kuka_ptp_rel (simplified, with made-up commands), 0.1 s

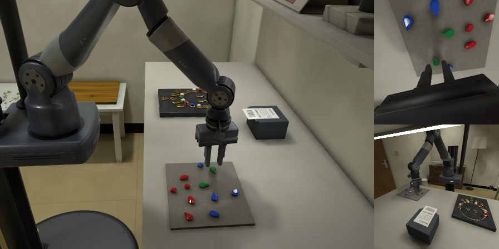R joints 18 51 81 0 48 66, 529 -153 864, 0 0 -100, -99 -11 0, 27. Torso joints 526. Base. Camera 335 -870 1428, 13 85 -51, 99 -12 4

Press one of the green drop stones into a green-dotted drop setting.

; hold
